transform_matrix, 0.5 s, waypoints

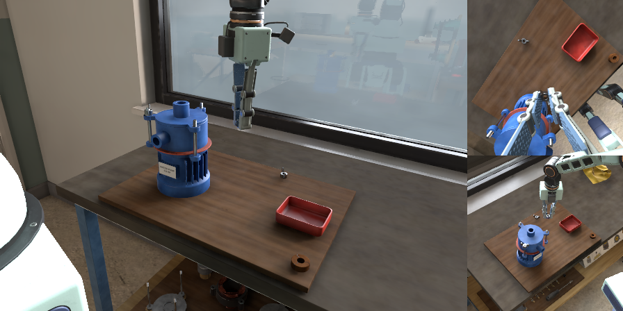R 537 185 202, 1 0 -100, -36 -93 -1, 16. Base. Camera 58 -273 423, 64 64 -42, 72 -69 4
matrix: 0.932 -0.362 0.014 0.537 -0.363 -0.932 0.003 0.185 0.012 -0.008 -1.000 0.202; gripper: 0.016
base: 0.000 0.000 0.000

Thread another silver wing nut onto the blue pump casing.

matrix: 0.819 0.574 0.008 0.456 0.574 -0.819 0.003 0.230 0.009 0.002 -1.000 0.251; gripper: 0.008
